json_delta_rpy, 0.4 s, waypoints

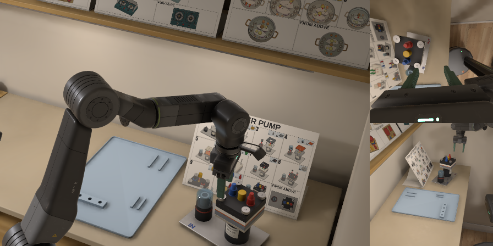R 382 -429 282, 1 -1 -100, -99 14 -1, 64. Base. Camera -711 -540 1219, 81 17 -56, 23 -97 4

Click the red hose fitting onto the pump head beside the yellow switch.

{"arm": {"position": {"x": -20.4, "y": 20.1, "z": 2.9}, "rotation": {"roll": 0.2, "pitch": 0.2, "yaw": 0.0}, "grip": 0.73}}
